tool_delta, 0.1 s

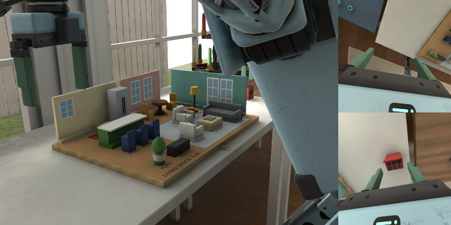R 331 302 1438, 0 100 0, 57 0 82, 68. L -185 124 541, 0 100 -1, 40 1 91, 110. Base. Camera 393, -1 30 95, 100 3 0

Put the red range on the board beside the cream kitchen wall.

R501500506500500500500 B500500500
